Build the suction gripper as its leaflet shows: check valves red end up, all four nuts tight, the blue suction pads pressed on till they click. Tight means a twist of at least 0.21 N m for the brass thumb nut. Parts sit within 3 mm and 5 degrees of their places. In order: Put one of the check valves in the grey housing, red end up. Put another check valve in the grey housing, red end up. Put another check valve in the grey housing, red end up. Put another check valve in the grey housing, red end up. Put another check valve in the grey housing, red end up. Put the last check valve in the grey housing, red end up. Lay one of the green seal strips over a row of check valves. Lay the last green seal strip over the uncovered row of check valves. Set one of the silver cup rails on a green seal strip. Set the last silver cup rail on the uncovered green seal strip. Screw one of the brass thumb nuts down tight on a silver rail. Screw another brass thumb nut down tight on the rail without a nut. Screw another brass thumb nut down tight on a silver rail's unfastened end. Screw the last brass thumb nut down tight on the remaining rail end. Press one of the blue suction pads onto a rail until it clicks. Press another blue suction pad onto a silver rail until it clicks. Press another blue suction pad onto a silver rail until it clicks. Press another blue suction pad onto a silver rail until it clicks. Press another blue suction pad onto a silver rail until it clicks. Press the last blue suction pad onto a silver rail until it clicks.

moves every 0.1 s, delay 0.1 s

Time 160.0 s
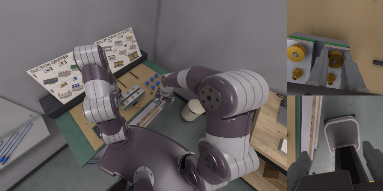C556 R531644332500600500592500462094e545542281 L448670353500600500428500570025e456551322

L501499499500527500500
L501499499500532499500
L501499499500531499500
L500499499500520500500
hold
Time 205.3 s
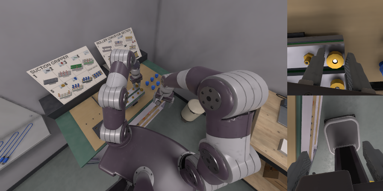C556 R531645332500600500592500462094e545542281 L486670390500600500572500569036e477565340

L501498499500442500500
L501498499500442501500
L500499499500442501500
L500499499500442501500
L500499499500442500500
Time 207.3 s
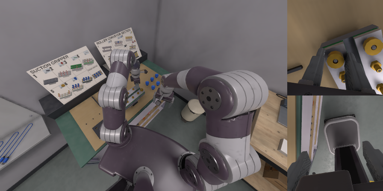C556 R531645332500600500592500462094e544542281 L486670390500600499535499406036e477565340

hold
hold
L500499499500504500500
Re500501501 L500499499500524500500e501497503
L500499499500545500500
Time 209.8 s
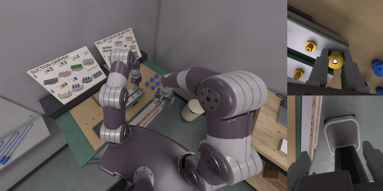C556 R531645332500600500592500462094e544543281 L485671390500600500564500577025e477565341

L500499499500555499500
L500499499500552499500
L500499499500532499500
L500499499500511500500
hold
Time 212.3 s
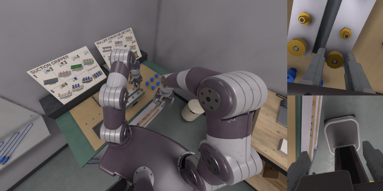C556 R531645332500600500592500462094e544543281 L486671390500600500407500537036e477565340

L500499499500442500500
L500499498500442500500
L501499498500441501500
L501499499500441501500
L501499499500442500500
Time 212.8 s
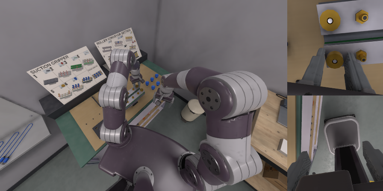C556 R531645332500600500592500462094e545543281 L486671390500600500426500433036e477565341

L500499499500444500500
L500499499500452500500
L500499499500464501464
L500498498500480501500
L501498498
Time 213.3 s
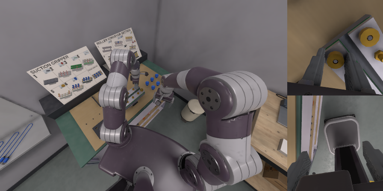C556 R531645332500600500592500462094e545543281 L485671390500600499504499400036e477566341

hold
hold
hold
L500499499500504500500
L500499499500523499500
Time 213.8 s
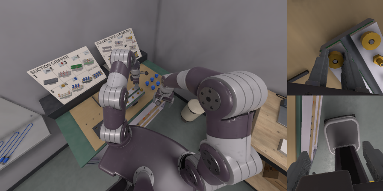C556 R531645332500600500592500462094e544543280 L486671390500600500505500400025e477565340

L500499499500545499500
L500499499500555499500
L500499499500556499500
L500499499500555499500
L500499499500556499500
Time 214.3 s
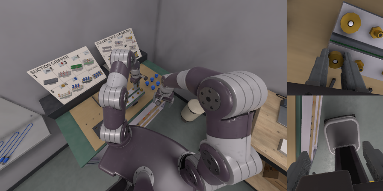C556 R531645332500600500592500462094e544543281 L485671390500600500426500433025e477566341

L500499499501556499500
L500499499501556499500
L500499499500556499500
L500499499500556499500
L500499499500556499500
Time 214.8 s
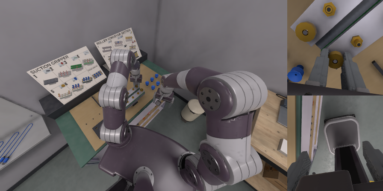C556 R531645332500600500592500462094e544543281 L485671390500600500405500533025e477566340

L500499499500556499500
L500499499500556499500
L500499499500556499500
L500499499500556499500
L500499499500556499500
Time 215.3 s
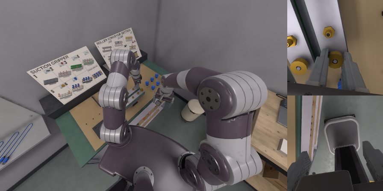C556 R531645332500600500592500462094e544543281 L485671390500600500483500599025e477566340

L500499499500556499500
L500499499500556499500
L500499499500556499500
L500499499500556499500
L500499499500556499500
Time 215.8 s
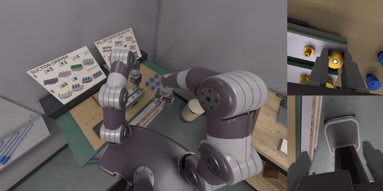C556 R531645332500600500592500462094e544543281 L485671390500600500579500562025e477566340

L500499499500552499500
L500499499500532500500
L500499499500511500500
hold
hold
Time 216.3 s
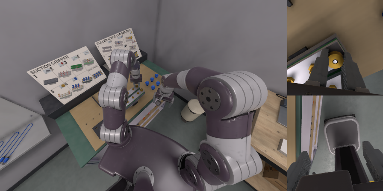C556 R531645332500600500592500462094e544543281 L486671390500600500600500506025e477566340

L500499499500500500511
hold
hold
hold
L501499498500495500500
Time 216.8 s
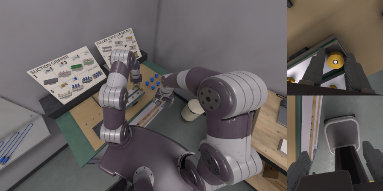C556 R531645332500600500592500462094e545543280 L485671390500600500600500506036e477566340

L501499498500475500500
L501499499500454500500
L500499499500444500500
L500499499500442501500
L501499499500441501500
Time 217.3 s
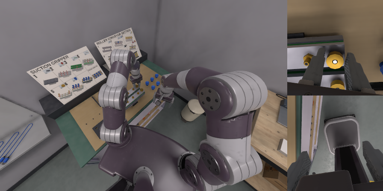C556 R531645332500600500592500462094e544543281 L485671390501600500573500569036e477566340

L501499499500441501500
L500499498500442501500
L500499498500442500500
L501498499500442500500
L501498499500442501500
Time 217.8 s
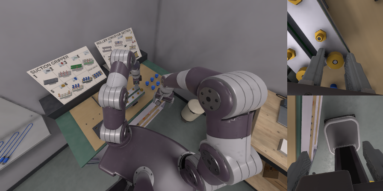C556 R531645332500600500592500462094e544543281 L485671390501600500470500595036e477566340

L500499499500442501500
L500499499500442500500
L501499499500442500500
L501499498500442500500
L500499498500442500500
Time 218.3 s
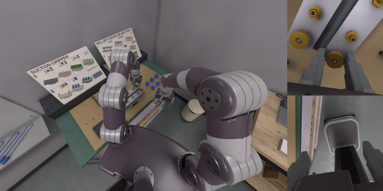C556 R531645332500600500592500462094e544543281 L486671390500600500401500515036e477566340

L500499499500442500500
L501499499500442501500
L501499499500442501500
L500499499500442500500
L500499499500442500500
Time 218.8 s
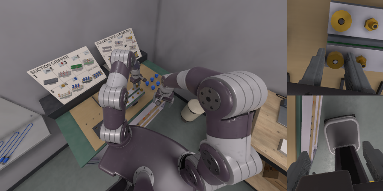C556 R531645332500600500592500462094e544543281 L486671390500600500442500418036e477566340

L500498498500442500500
L501498498500442500500
L501499499500442501500
L501499499500444501500
L500499499500458501500
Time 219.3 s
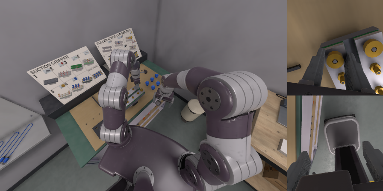C556 R531645332500600500592500462094e544543281 L486671390500600499547500412036e477566340

L500499499500474500464
L500499499501487500500
hold
hold
L500499499500504500500
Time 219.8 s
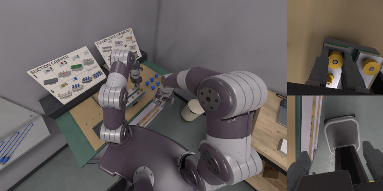C556 R531645332500600500592500462094e544543281 L485671390500600500575500434025e477566340

L500499499500522500500
L500499499500542500500
L500499499500551500500
L500499499500552500500
L500499499500552499500
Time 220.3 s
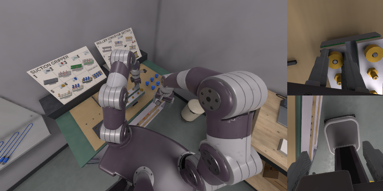C556 R531645332500600500592500462094e544543281 L485671390500600500521500402025e477566340

L500499499500553499500
L500499499500553499500
L500499499500552499500
L500499499500552499500
L500499499500552499500
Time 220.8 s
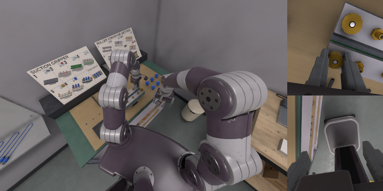C556 R531645332500600500592500462094e544543281 L485671390500600500429500429025e477566340

L500499499500552499500
L500499499500552499500
L500499499500552499500
L500499499500553499500
L500499499500553499500
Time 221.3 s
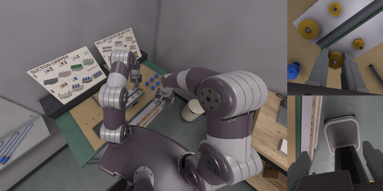C556 R531645332500600500592500462094e544543281 L485671390500600500402500521025e477566340

L500499499500552499500
L500499499500552499500
L500499499500549499500
L500499499500530499500
L500499499500510499500
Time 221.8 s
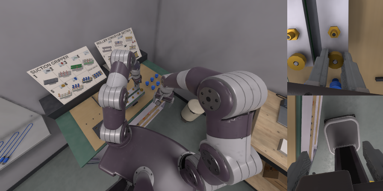C556 R531645332500600500592500462094e544543281 L485671390500600500459500591025e477566340

hold
hold
L500499499500514500500
L500499499500527500500
L500499499500532499500
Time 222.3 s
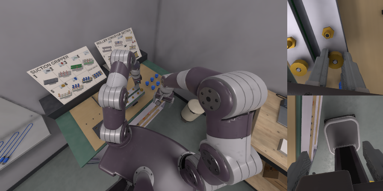C556 R531645332500600500592500462094e544543281 L485671390500600500476500597025e477566340

L500499499500531499500
L500499499500519500500
L500499499500508501500
hold
hold
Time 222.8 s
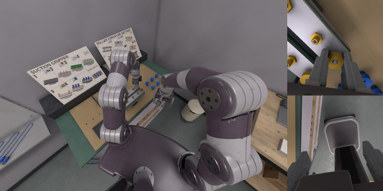C556 R531645332500600500592500462094e544543281 L485671390500600500509500600025e477566340

L501499499500516500500
L501499499500529500500
L500499499500534499500
L500499499500532499500
L501499499500520500500
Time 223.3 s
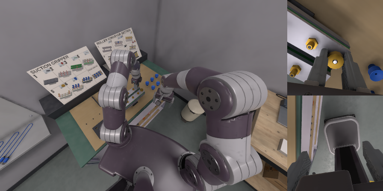C556 R531645332500600500592500462094e544543281 L485671390501600500546500589027e477566340

hold
hold
L501499499500500500510
hold
hold
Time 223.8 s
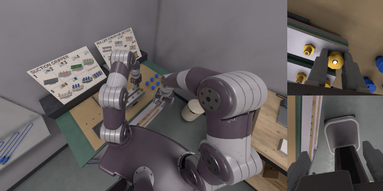C556 R531645332500600500592500462094e545543281 L486671391500600500556500583037e477566340

hold
hold
L500498498
hold
hold
hold
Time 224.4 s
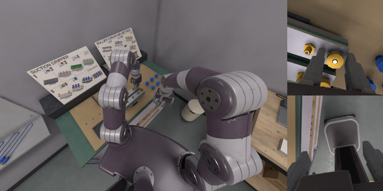C556 R531645332500600500592500462094e544543281 L486671390500600500556500583037e477566340

L500492499
L500483499
L500475498
L501472498
L501481499
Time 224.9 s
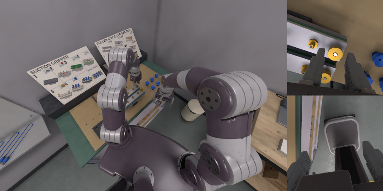C556 R531645332500600500592500462094e544543281 L486662390500600500556500583037e476561337

hold
hold
hold
hold
B506496500
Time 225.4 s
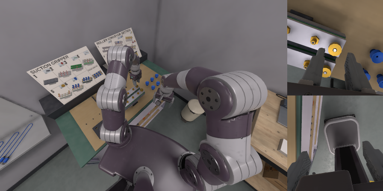C556 R531645332500600500592500462094e544543280 L486661390500600500556500583037e476560336

B515489500
B526482500
B535475500
L504500502 B543470500
B548467500
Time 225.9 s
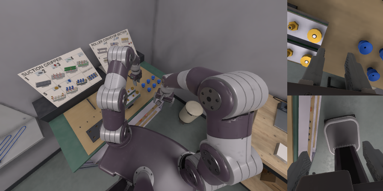C556 R532645332500600501592500462094e545543281 L486660391500600500556500583037e477560337

B550465499
B549465499
B547467500
B542470500
B535475500
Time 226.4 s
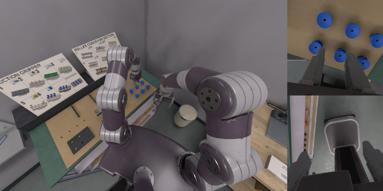C556 R530645332500600500592500462094e544543280 L485660390500600500556500583037e475560336

B526482500
B516489500
hold
hold
hold
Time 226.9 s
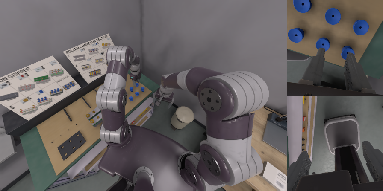C556 R530645331500600501592500462094e544543280 L485660390500600500556500583037e476560336

hold
hold
hold
hold
hold
